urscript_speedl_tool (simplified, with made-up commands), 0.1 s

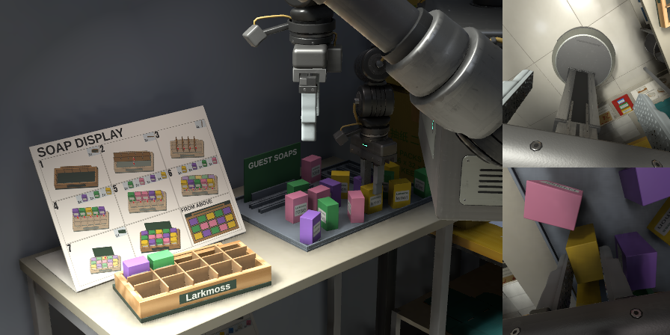R 265 753 1796, 0 100 0, -55 -1 84, 29. L 82 393 1201, 0 100 0, 11 0 99, 110. Base. Camera 821, -1 36 93, 100 2 0

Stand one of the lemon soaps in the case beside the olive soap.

right: speedl(in_tool([0.000, -0.003, -0.052, 0.00, 0.00, 0.00]), a=5)
right: rq_move(198)
left: speedl(in_tool([0.000, 0.000, 0.000, 0.00, 0.00, 0.00]), a=5)
left: rq_move(0)
set_base([0.000, 0.000, 0.00])
